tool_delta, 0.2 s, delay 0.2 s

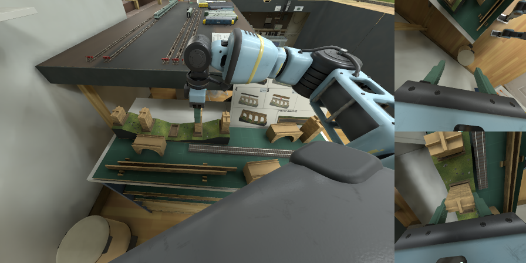R 4 339 373, 0 100 0, -8 0 -100, 56. L -443 151 232, -1 100 0, 42 1 -91, 70. Base. Head -26 50. Camera 473, 0 77 64, 100 0 0

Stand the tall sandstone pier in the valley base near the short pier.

R499500506500500499492 L500500500 B500500500 E501500
